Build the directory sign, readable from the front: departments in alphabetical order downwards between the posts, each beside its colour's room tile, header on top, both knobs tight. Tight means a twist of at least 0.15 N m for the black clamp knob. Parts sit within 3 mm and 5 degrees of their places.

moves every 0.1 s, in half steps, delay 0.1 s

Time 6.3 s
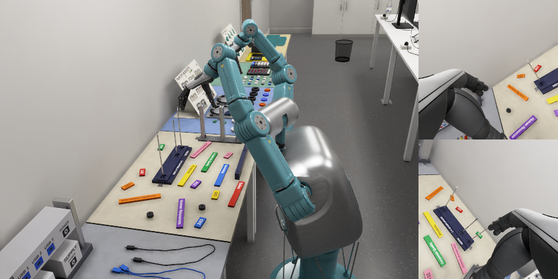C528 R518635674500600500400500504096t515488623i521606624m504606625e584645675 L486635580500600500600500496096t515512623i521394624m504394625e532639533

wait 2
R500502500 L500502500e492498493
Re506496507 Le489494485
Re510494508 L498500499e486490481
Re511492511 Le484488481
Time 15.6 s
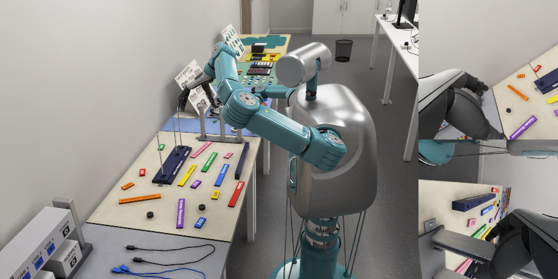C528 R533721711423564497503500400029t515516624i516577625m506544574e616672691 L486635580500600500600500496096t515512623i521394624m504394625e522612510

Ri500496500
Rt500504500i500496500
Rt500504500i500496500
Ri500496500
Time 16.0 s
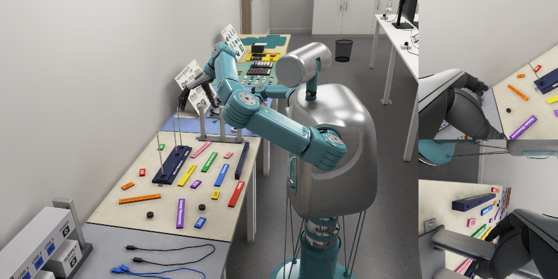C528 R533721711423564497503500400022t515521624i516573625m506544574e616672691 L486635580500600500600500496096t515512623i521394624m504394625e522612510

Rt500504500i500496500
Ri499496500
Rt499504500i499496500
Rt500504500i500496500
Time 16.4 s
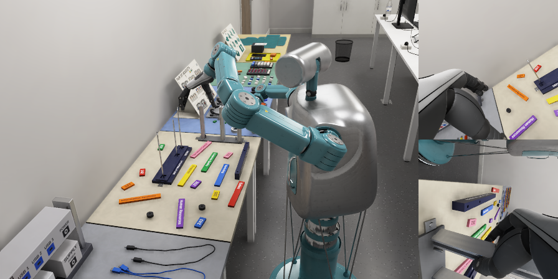C528 R533721711423564497503500400016t516525624i515568625m506544574e616672691 L486635580500600500600500496096t515512623i521394624m504394625e522612510

Rt500504500i500495500
Rt500504500i500495500
Rt500505499i500494499m500500499
Rt502517495i503483494m500500497
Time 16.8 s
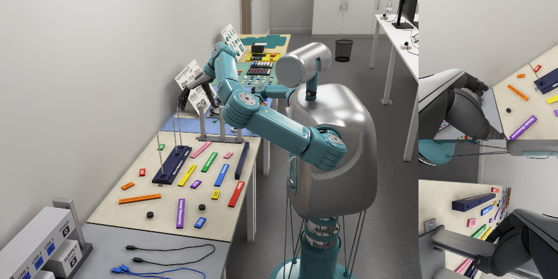C528 R533721711423564497503500400011t515528625i515565626m506544574e616672691 L486635580500600500600500496096t515512623i521394624m504394625e522612510

Rt503528489i505473488
Rt503530487i505471486m500500497
Rt503531487i504472487m500500497
Rm500500497
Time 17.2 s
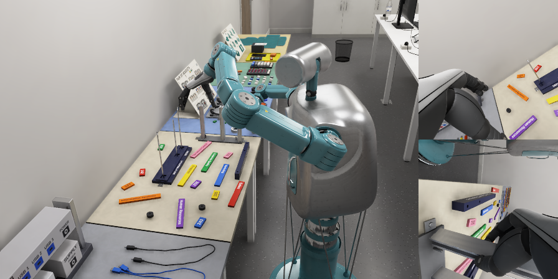C528 R533721711423564497503500400007t516530624i518562624m506544571e616672691 L486635580500600500600500496096t515512623i521394624m504394625e522612510

R500498500503500499500t503530488m500500497
R500486500m500500497
R500472500500500500500
R500456500m500500497
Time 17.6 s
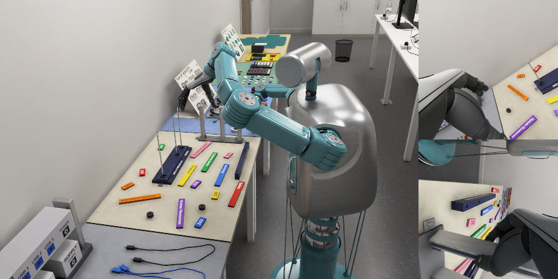C528 R533720711424565498503501400007t515530624i517562625m506544567e616672691 L486636580500600500600500496096t515512623i521394624m504394625e522612510

R498446495
R491442475
R481442450t504530488m500501498
R470442430500504500500
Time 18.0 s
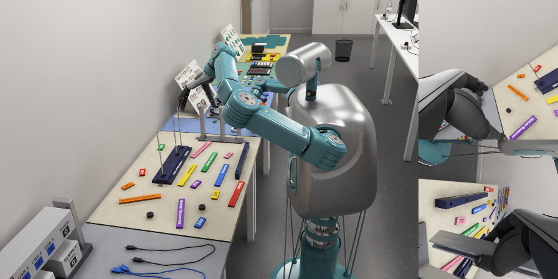C528 R532709707424565498503501400007t515530624i517562625m506544565e619669691 L486635580500600500600500496096t515512623i521394624m504394625e522612510

R461444420
R453444417499506502500
R448446419499506502500e494496504
R445446420499508502500
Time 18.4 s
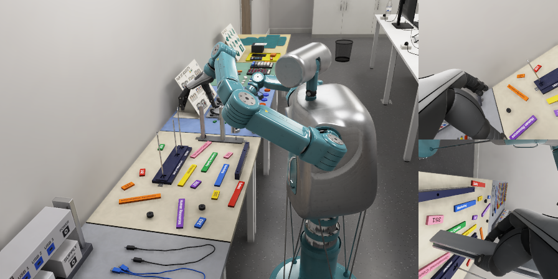C528 R523697691424565501499501400008t516530624i517562625m506545563e622668690 L486636580500600500600500496096t515512623i521394624m504394625e522612510

R440448423499508502500
R437450426497508501500
R434450429497508501500
R430452432500510500500
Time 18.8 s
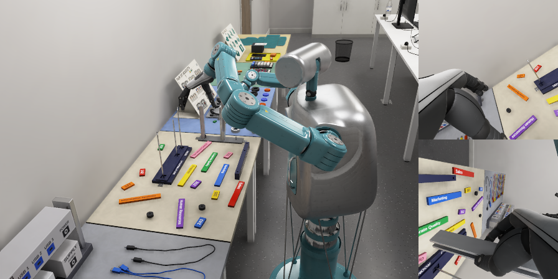C528 R510686675424565505493500400008t516530624i517562625m506545563e616664693 L486635580500600500600500496096t515512623i521394624m504394625e522612510

R428452433500510500500
R425454434499508502500t505530487i503473488m500500499
R424456436499508502500
R421456439499508502500
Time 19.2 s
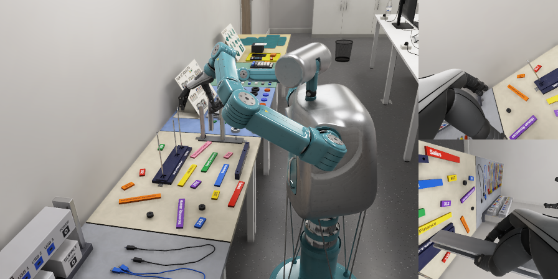C528 R494676660424565511486500401008t517530624i517562625m506545563e601654698 L486635580500600500600500496096t515512623i521394624m504394625e522612510

R418456440500508500500
R418456442500508500500
R417458444499508502500e403450479
R414460445499508502500e406448471
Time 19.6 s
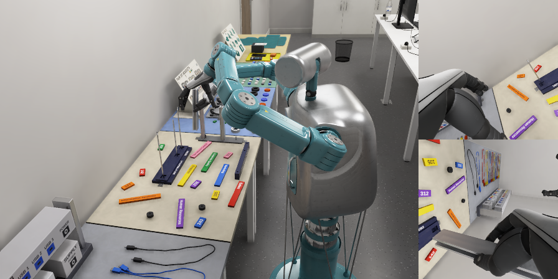C528 R477668648425565515481500402008t518531624i516562625m506545562e581644697 L486635580500600500600500496096t515512623i521394624m504394625e522612510

R414460447e407448463
R412462450502504501500
R410462451502506501500
R410464451
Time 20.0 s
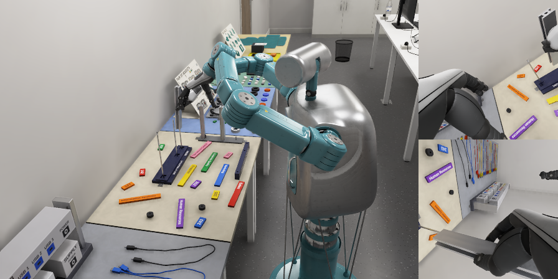C528 R458660636426565517477500403008t518531624i516562625m506545562e560634690 L486635580500600500600500496096t515512623i521394624m504394625e522612510

R409462453
R414468457499502502500e428474433
R424476464
R453492482t502530488
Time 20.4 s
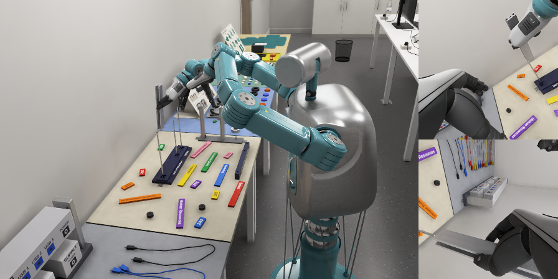C528 R440653625426565518476500403008t518531624i516562625m506545562e543628676 L486636580500600500600500496096t515512623i521394624m504394625e522612510

R483510495
hold
R500504504
hold
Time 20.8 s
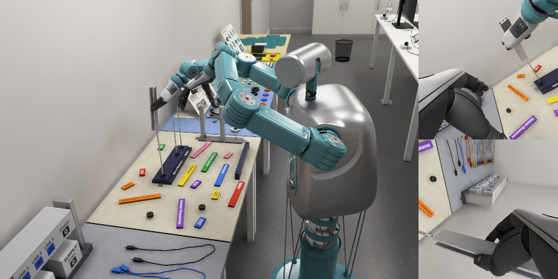C528 R436654624426564519475500403008t517531624i516562625m506545562e538628671 L486635580500600500600500496096t515512623i521394624m504394625e522612510

hold
hold
R501500503501500496500
R499502502503498493500
R499504502504496491500
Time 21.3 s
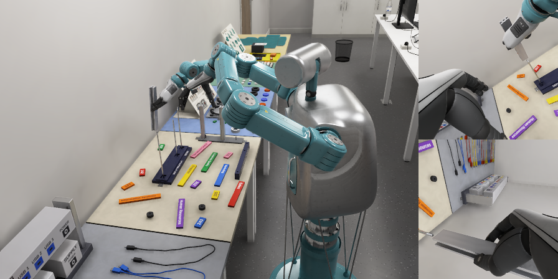C528 R436654624426565519475500403008t517531624i516562625m506545562e538628671 L486635580500600500600500496096t515512623i521394624m504394625e522612510

R499506502502496490500
R499508502
R500508500
R502510501
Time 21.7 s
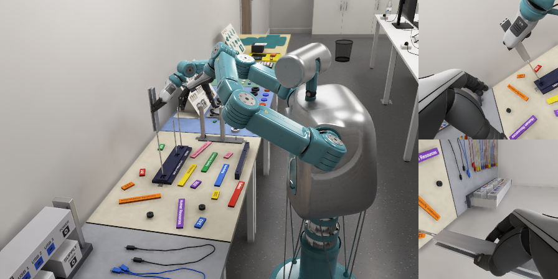C528 R435656625430569518478503403008t517531624i516562625m506545562e536628670 L486636580500600500600500496096t515512623i521394624m504394625e522612510

R502510501
R500510500
R500508500
R500508500
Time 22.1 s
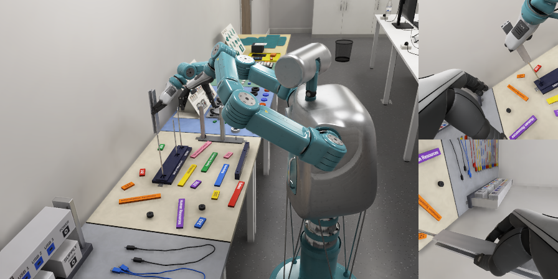C528 R436658625430569518478503403008t517531624i516562625m506545562e536629670 L486635580500600500600500496096t515512623i521394624m504394625e522612510

R502508501
hold
R500502500
hold
